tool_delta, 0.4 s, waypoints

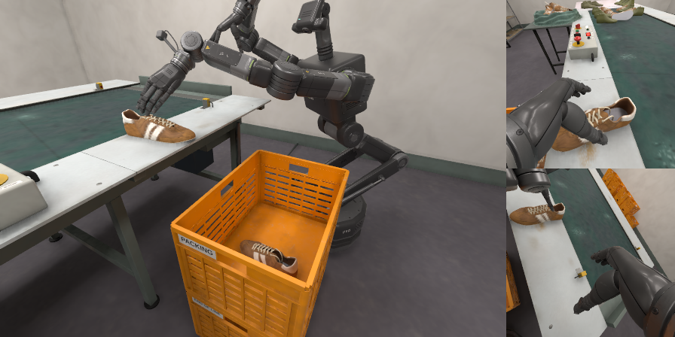R -107 65 1082, 0 100 0, -98 0 -20, 96, tips 15 -12 123, 21 106 124, 4 106 125, -13 107 122, -28 104 102. L -327 196 756, -52 84 15, 27 0 96, 96, tips 15 12 123, 21 -103 125, 4 -106 125, -13 -106 122, -28 -104 102. Camera 1113, 0 51 86, 100 0 0

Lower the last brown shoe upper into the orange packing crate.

R500501500 L469501566500500500500t500501500i500497499m500499500r500500500l500500500
